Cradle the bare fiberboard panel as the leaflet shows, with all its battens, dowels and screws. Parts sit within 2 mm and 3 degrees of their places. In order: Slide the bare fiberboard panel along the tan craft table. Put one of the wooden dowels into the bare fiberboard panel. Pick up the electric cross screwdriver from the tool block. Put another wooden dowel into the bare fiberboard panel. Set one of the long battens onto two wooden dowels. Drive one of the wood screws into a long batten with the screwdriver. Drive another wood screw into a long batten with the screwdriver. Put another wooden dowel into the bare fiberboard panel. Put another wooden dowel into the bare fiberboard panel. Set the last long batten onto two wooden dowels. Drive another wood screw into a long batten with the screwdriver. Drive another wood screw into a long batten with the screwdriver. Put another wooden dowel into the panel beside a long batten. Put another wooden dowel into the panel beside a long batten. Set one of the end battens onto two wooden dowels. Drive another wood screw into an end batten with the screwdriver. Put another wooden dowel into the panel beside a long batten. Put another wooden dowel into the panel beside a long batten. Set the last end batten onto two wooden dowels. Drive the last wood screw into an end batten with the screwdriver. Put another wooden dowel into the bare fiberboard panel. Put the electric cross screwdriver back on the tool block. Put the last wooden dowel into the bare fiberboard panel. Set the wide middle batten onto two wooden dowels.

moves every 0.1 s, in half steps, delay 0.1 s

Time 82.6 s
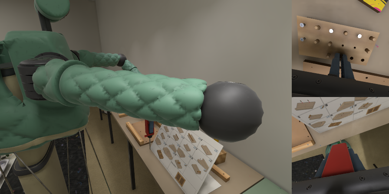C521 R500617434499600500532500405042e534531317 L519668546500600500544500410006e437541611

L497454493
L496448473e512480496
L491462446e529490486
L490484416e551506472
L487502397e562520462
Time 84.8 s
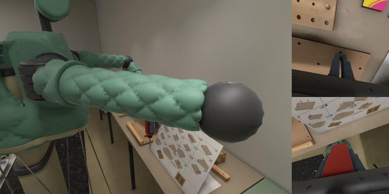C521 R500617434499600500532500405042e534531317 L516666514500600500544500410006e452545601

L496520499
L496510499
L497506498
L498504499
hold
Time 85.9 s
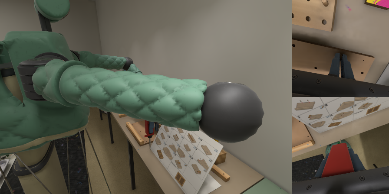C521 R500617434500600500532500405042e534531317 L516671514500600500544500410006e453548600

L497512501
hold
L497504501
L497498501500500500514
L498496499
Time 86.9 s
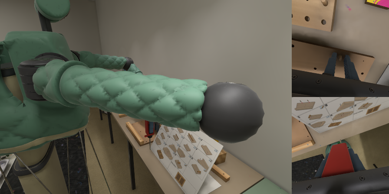C521 R500617434500600500532500405042e534531317 L516672514500600500544500410021e453548600

L497474501
L498454503
L499452523
L498460549e472474524
L499472577e460474531
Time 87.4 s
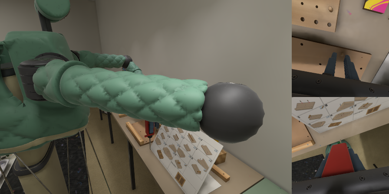C521 R501617434499600500532500405042e534531317 L516664517500600500544500410021e450545602

L499478594e454476532
L499484601e450484531
L499484601e452486528
L499484598e453484526
L500486589e462486520
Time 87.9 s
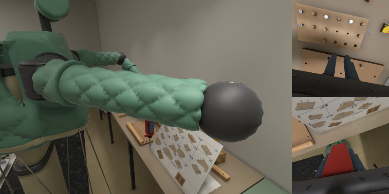C521 R500617434499600500532500405042e534531317 L516660541500600500544500410021e437538611

L499500562
L498514535
L498514513
hold
hold
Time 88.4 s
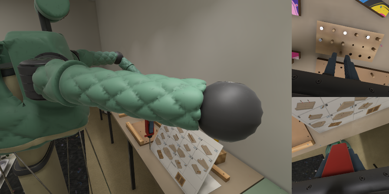C521 R500617434499600500532500405042e534531317 L516661553500600500544500410021e429537615

hold
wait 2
L498498496
hold
L498496496
hold
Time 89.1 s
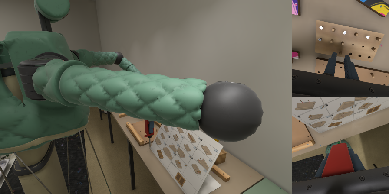C521 R500617434500600500532500405042e534531317 L516661552500600500544500410021e429537615

hold
hold
L499510497
L499524497
L498532499
L498528499
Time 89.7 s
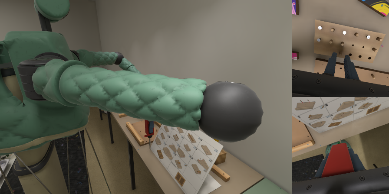C521 R500617434500600500532500405042e534531317 L516664552500600500544500410021e430538614

L498516499
hold
hold
L497496498500500500480
hold
hold
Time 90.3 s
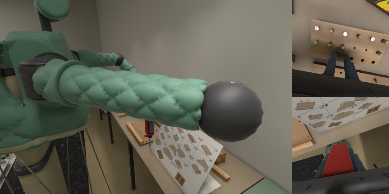C521 R500617434500600500532500405042e534531317 L516668552500600500544500410021e431541614

hold
hold
hold
L498474499
L496452495e502482501
L482450483e498480503
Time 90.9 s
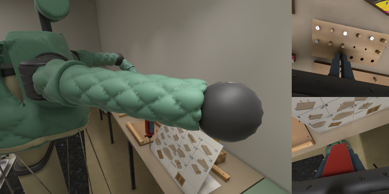C521 R500617434499600500532500405042e534531317 L516665552500600500544500410006e430540614

L461468469e496492502
L443492452e501506498
L438510446e504512498
L450528456
L471530475
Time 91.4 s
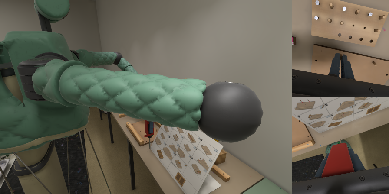C521 R500617434500600500532500405042e534531317 L505662543500600500544500410006e427537615

L488522489
hold
hold
hold
L497508498
L498520499
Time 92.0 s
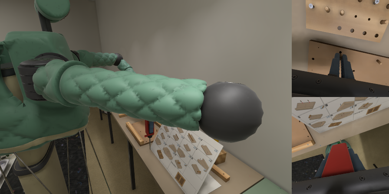C521 R500617434499600500532500405042e534531317 L503666541500600500544500410006e428540615

L498520499
L498510499
L498504499
L498504499
hold
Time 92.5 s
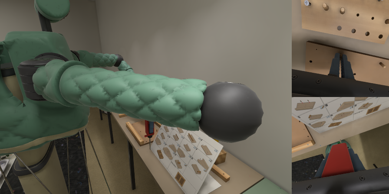C521 R500617434499600500532500405042e534531317 L503670541500600500544500410006e429543614

hold
hold
L498502499
L497508498
L497514498
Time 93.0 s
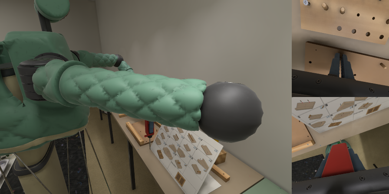C521 R500617434500600500532500405042e534531317 L503671541500600500544500410006e429543614

L497516498
Le518506491
hold
L498504499
L498498499499500502514
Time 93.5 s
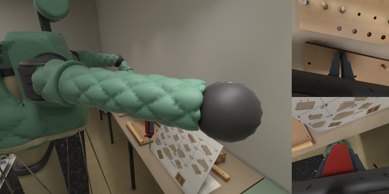C521 R500617434500600500532500405042e534531317 L503672541500600500544500410007e430543614

L498496499
hold
L498494496
hold
hold
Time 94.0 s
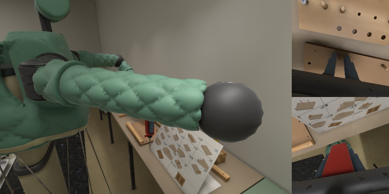C521 R500617434500600500532500405042e534531317 L503672541499600500544500410021e430543614

L498492499
L498474499
L501450498
L510430492
L523424487500502500539e518466495
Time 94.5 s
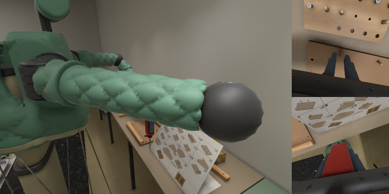C521 R500617434499600500532500405042e534531317 L503666541500600500544500410021e428541615

L546436478501514498500
L563458471500530500500
L582470461500538500500
L595468456500538500500e591488451
L602466453500540500500e596486444
